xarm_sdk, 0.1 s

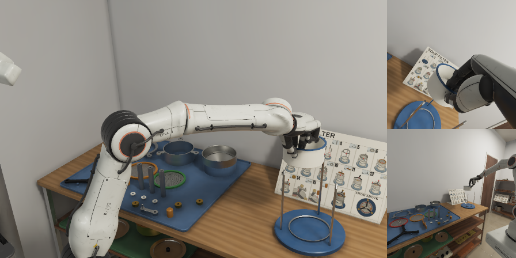R 778 -133 357, 30 5 -95, 94 14 31, 0, tips 22 57 176, 33 75 177, 10 76 177, -14 61 80, -31 59 72. Base. Camera -316 -809 1036, 62 66 -42, 71 -70 -4
arm.set_servo_cartesian([777.7, -132.6, 356.5, 162.1, -0.2, 98.7])
arm.set_gripper_position(0)
arm.move_thumb(21.5, 56.6, 175.6)
arm.move_index(32.8, 75.3, 177.5)
arm.move_middle(10.0, 75.7, 177.5)
arm.move_ring(-14.4, 60.7, 79.5)
arm.move_little(-31.2, 59.3, 72.3)
base.move(0.0, 0.0, 0.0)

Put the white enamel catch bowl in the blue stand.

arm.set_servo_cartesian([781.1, -162.9, 348.4, 162.0, 0.0, 98.5])
arm.move_thumb(23.3, 87.7, 162.4)
arm.move_index(29.8, 60.4, 171.2)
arm.move_middle(7.5, 58.6, 168.3)
arm.move_ring(-14.6, 61.1, 79.0)
arm.move_little(-30.4, 58.7, 72.1)
